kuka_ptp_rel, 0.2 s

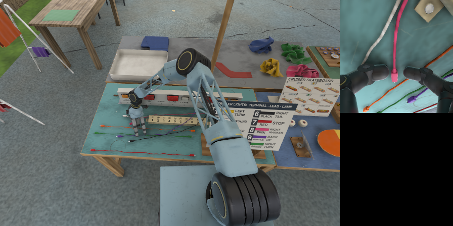R joints -7 82 40 82 -44 35 -153, 624 456 857, -18 23 -96, -87 -49 4, 24, tips 0 -25 158, 30 125 157, 0 22 160, -30 125 157. Torso joints 770. Base. Head -2 57. Camera 10 201 1909, 55 -2 -83, -3 -100 0

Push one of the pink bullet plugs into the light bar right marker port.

PTP_REL {A1 -0.10, A2 1.14, A3 1.69, A4 -1.68, A5 -1.12, A6 3.60, A7 -6.60}
GRIP(24.2)
